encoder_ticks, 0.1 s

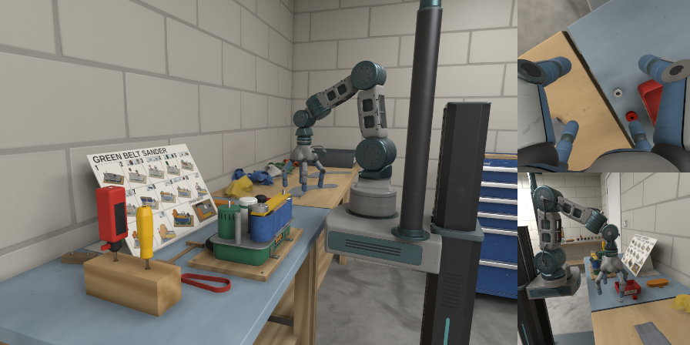R joints 83 -71 2 126 0 53 -36, 366 -224 99, 0 0 -100, 91 41 0, 121, tips 0 -69 158, 73 0 158, 0 70 158, -71 0 158. Torso joints 574. Base. Camera -93 1059 370, 45 -88 -17, -89 -46 1
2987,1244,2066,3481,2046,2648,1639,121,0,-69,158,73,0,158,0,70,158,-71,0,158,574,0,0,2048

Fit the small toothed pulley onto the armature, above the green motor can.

2938,1261,2107,3434,2046,2654,1647,100,0,-57,158,62,0,158,0,59,158,-60,0,158,574,0,0,2048
